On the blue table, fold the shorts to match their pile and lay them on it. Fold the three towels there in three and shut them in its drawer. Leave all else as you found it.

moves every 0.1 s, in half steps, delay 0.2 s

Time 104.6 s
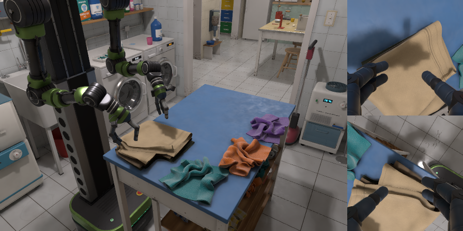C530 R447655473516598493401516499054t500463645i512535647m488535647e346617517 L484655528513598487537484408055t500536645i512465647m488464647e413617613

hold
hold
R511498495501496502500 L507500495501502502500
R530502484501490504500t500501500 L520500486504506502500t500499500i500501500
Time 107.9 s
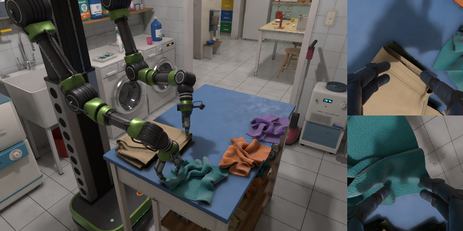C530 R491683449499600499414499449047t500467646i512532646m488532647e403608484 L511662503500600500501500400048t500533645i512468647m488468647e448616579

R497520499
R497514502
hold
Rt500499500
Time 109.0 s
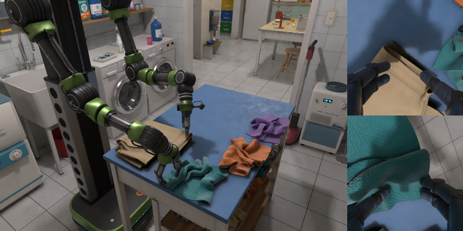C530 R491686449500600499414499449047t500468645i512532646m488532646e405607483 L511662503500600500501500400048t500533645i512468647m488468647e448615579

Rt500520494i500484497m500484497
Rt500518495i500484497m500485497
Rt500515495i500485497m500486497
Rt500506500i500492500m500493500
Rt500500502i500496501m500498501
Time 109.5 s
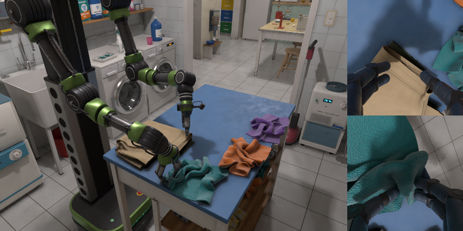C530 R491687449499600499414499449014t500487640i512519643m488517643e405607483 L511662503500600500501500400048t500533645i512468647m488468647e448616579

Rt500498503i500498502m500501502
Rt500497502i500499501m500502501
Ri500500501m500502501
Rt500494503i500503502m500505502
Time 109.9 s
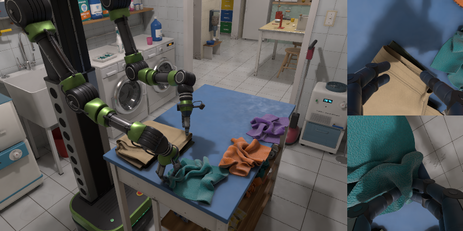C530 R491687449499600499414499449011t500487642i512517644m488514644e405607483 L511662503500600500501500400048t500533645i512468647m488468647e448616579

Rt500494503i500502502
Ri500504502m500504502
Rt500498501i500502501m500502501
Rt500508497i500495499m500494499
Rt500516493i500489496m500488496
Rt500518492i500486496m500486495
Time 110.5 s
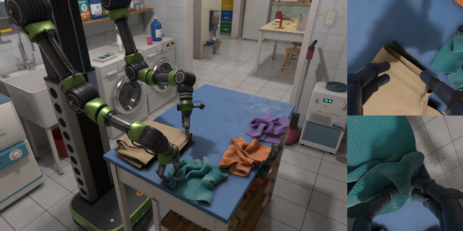C530 R491687449500600499414499449017t500483645i512518645m488517646e405607483 L511662503500600500501500400048t500533645i512468647m488468647e448615579

R497506502t500522488i500481493m500482492
hold
Rt500522487i500481492m500481491
Rt500522487i500481492
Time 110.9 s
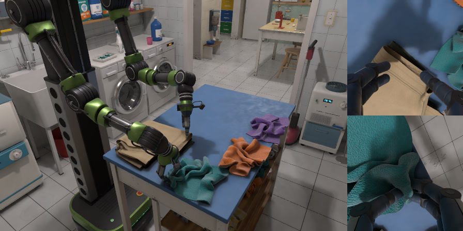C530 R491687449499600499414499449003t500492641i512513644m488511644e405607483 L511662503500600500501500400048t500533645i512468647m488468647e448616579

Ri500481492
Rt500522487
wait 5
R496498501
R493490497502502499500
R489480491502506499500i500481492m500481491
R484470484500508500500
R481468479500510500500t500522487
R476472476500508500500
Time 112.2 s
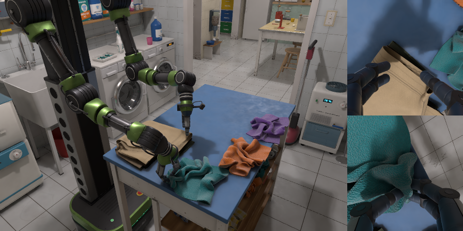C530 R491686448500600500413499450002t500492641i512511644m488510644e404608483 L512662503500600500501500400048t500533645i512468647m488468647e448616579

R474480469500508500500i500481491
R470484465500508500500t500522487
R469488463500508500500
R467490460500508500500
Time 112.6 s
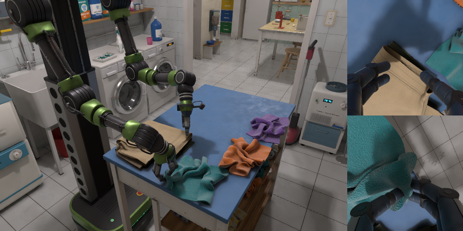C530 R487681444500600500411500454001t500492641i512511644m488510644e401609483 L511662503500600500501500400048t500533645i512468647m488468647e448616579

R467492462
R468494464500506500500
R472494471
R478496476498504501500
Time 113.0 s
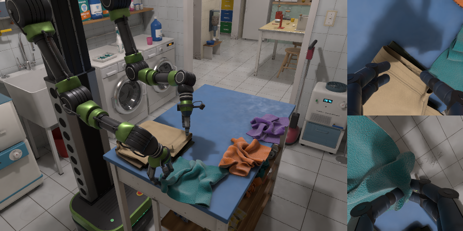C530 R482680438500600500409500458001t500492641i512511644m488510644e398610482 L512662503500600500501500400048t500533645i512468647m488468647e448616579

hold
R494498495
hold
hold
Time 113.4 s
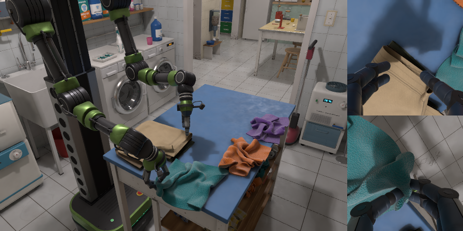C530 R479680433499600499408499460001t500492641i512511644m488510644e397610481 L511662503500600500501500400048t500533645i512468647m488468647e448616579

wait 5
R501498497 L497502492500502500500
R503500493502498499500 L496504483500504500500
R505500487 L491506470500508500500
R508500480500496500500 L489508459500510500500
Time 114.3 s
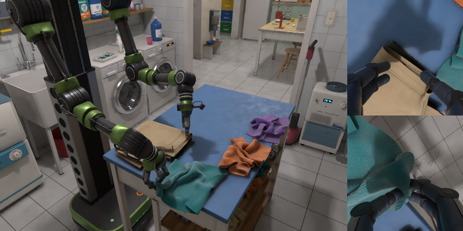C530 R479679433499600499408499460001t500492641i512511644m488510644e397610481 L511662503500600500501500400048t500533645i512468647m488468647e448615579

R510500476500496500500 L486510449500512500500
R512500475500494500500 L487512443500512500500
R512498472 L487512439500514500500
R512500472499494498500 L484512438500514500500
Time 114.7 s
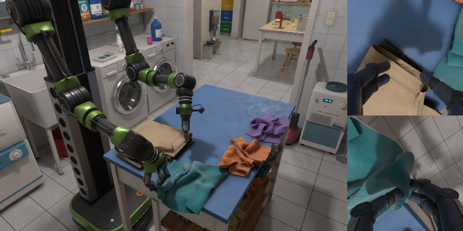C530 R480680429499600500409499458001t500492641i512511644m488510644e400607476 L510664495500600501495501400048t500533645i512468647m488468647e450614574

R512500472499494498500 L484512438497514499500
R512500472 L484512438497514499500
R512500472500494500500 L484514438498514501500
R514498471 L485512437500514500500
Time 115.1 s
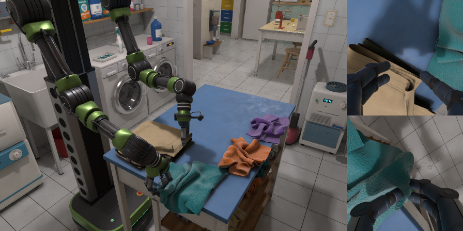C530 R482680425500600500411500455001t500492641i512511644m488510644e403605473 L508666486500600501488501401048t500533645i512468647m488468647e453611568

R514500471500494500500 L485512437500514500500
R513500474500494500500 L485512440499514498500
R512498475500494500500 L486512444497512499500
R510498479 L487510450497512499500
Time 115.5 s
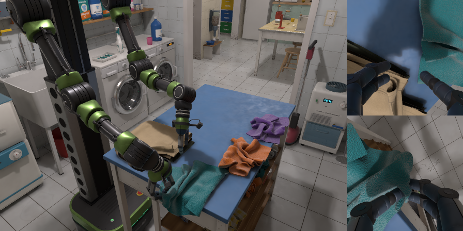C530 R485681420499600500412499452001t500492641i512511644m488510644e408599467 L506668475500600501480501402048t500533645i512468647m488468647e456607561

R507496483499496498500 L490506461500510500500
R505496489 L492504471500508500500
L494502485
R500496500m500481491
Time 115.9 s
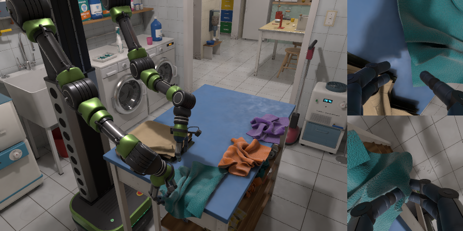C530 R487681415500600500414500450001t500493641i512511644m488510644e413592461 L504671466500600501473501404048t500533645i512468647m488468647e459602552

hold
hold
hold
hold
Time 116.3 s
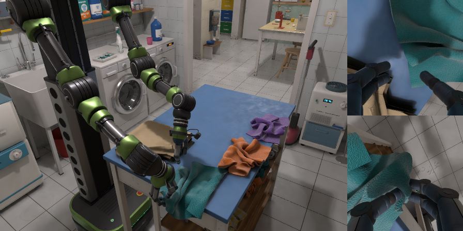C530 R487681415500600500414500449001t500493641i512511644m488510644e414592461 L503671464500600500472500404048t500533645i512468647m488468647e459601551

L499498503
R496496505 L501498504
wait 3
R498496504 L499498503
hold
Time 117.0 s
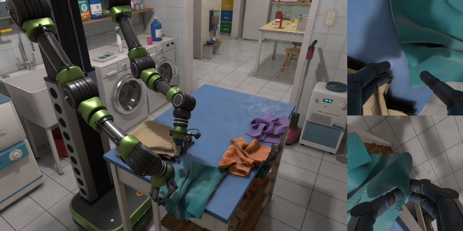C530 R487681415500600500414500449001t500493641i512511644m488510644e413592461 L503671464500600500472500404048t500533645i512468647m488468647e459601552

hold
L492498498500496500500i500501500m500501500
L484500494500492500500
L470504489500486500500t500496500i500504500m500503500
L461508483500482500500t500500501i500501500m500501500
L456514479499478498500t500497500i500503500m500503500
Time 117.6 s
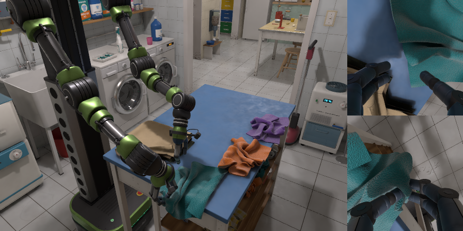C530 R487681415500600500414500449001t500493641i512511644m488510644e413592461 L503671464500600501474501404048t500533645i512468647m488468647e459601551

L455518478499476498500t500500501i500499500m500501500
L457524481499474498500t500499500
L460526484498474501500i500499500
L466530487498474501500
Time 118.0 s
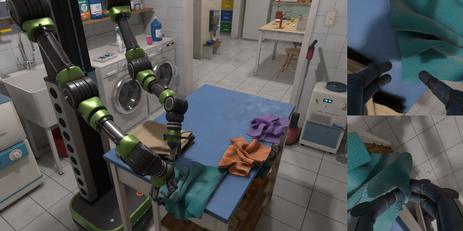C530 R487681415500600500414500449001t500493641i512511644m488510644e413592461 L496673460500600501485501401043t500531646i512471647m488470647e455602551

L470530489498474501500
L477534494499478498500
L482536498499482498500
L486538500500488500500
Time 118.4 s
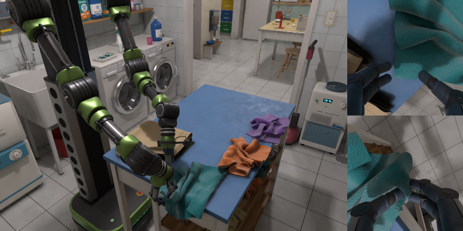C530 R487681415500600500414500449001t500493641i512511644m488510644e413592461 L490679457500600500501500400043t500531646i512470647m488470647e451603550

L491538501500492500500
L494532502500494500500
L495524503
L497512502
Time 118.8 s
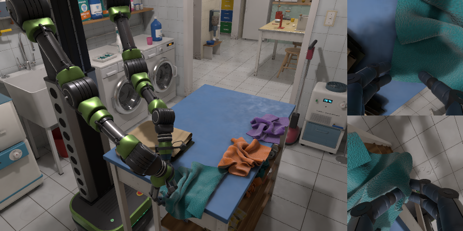C530 R487681415500600500414500449001t500493641i512511644m488510644e413592461 L488685456500600500508500400043t500530646i512470647m488470647e451602549

Lt500502500
hold
Li500501500
hold
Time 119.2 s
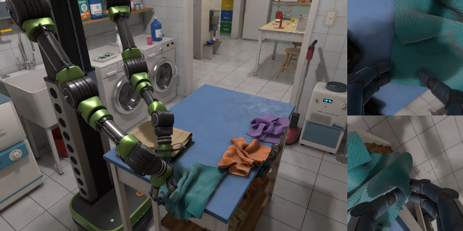C530 R487681415500600500414500449001t500493641i512511644m488510644e413592461 L488687456500600500510500400043t500530645i512470647m488470646e451601547

Lt500503501
Lt500499500i500503499m500502500
Lt500490498i500509498m500508499
Lt500483495i500515496m500514497
Lt500482494i500514496m500515497
Lt500484495i500513497m500514497
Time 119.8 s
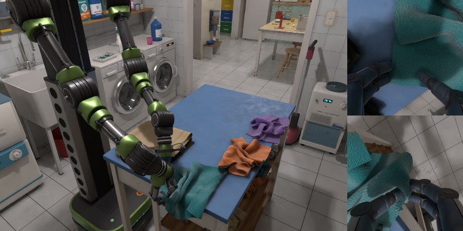C530 R487681415500600500414500449001t500493641i512511644m488510644e413592461 L488687456500600500510500400038t500528644i512473646m488471646e451601547

Lt500492499i500506500m500507500
Lt500498501i500501501m500501501
Rm500481491 Lt500500502i500499502m500499502
Lt500503502i500497502m500497502
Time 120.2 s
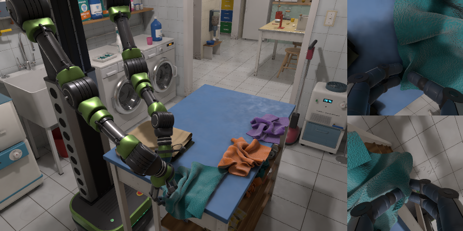C530 R487681415500600500414500449001t500492641i512511644m488510644e413592461 L488687456500600500510500400008t500512640i512488643m488486643e451601547

Lt500507503i500493502m500494503
Lt500510503i500492502m500492503
Lt500510503i500493502m500491503
Lt500510503i500496501m500493502
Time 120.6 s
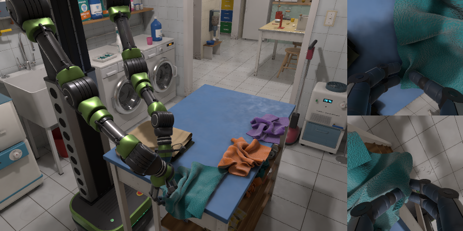C530 R487681415500600500414500449001t500492641i512511644m488510644e413592461 L488687456500600500510500400017t500516643i512482646m488482645e451602547

L499506506t500505502i500501500m500499500
Lt500499500i500503499m500504499
Lt500494499i500507498m500508498
Lt500486495i500512496m500513496
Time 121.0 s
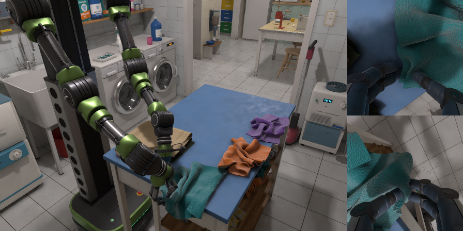C530 R487681415500600500414500449001t500492641i512511644m488510644e413592461 L488687456500600500510500400023t500520644i512479647m488478647e451602548

Lt500479491i500517494m500518494
Lt500503502i500498501m500499501
Lt500499501i500499501m500502500
Lt500493498i500504500m500507498
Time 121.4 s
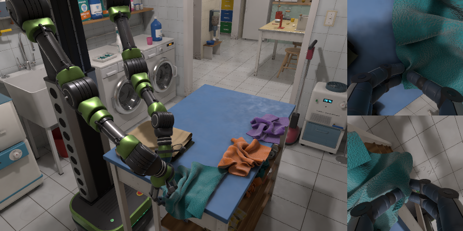C530 R487681415500600500414500449001t500492641i512511644m488510644e413592461 L488687456500600500510500400005t500511642i512491643m488487645e451601547

Lt500490496i500507498m500509497
Lt500482492i500513495m500515494
Lt500480490i500513494m500516493
Lt500477487i500515493m500520491
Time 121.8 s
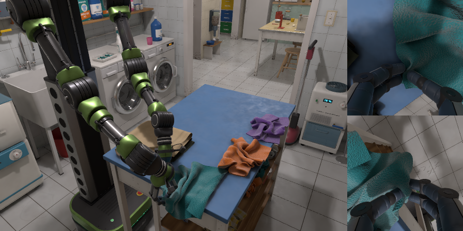C530 R487681415500600500414500449001t500492641i512511644m488510644e413592461 L488687456500600500510500400004t500511642i512492644m488488645e451601547

Lt500476486i500515492
Li500516492m500518491
Lm500518491
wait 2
Lt500477487
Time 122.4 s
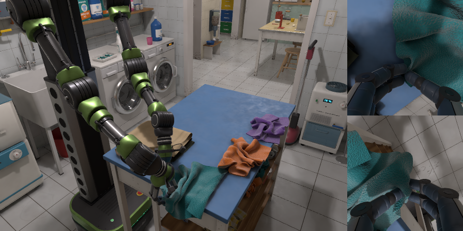C530 R487681415500600500414500449001t500492641i512511644m488510644e413592461 L488687456500600500510500400000t500508641i512495643m488492644e451601547

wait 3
R497492499 L498500508
R498488501498500501500 L500496510
R497484502 L501488509
R496478505 L504480509502502499500
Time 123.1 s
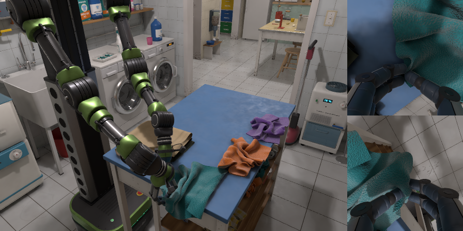C530 R487681415500600500414500449001t500492641i512511644m488510644e413592461 L488687456500600500510500400000t500508641i512494643m488492644e451601547

R496474505 L506470508
R495472506 L506464508500504500500m500517491
R493472507 L506460508
R493472507 L506462508501504502500i500516492
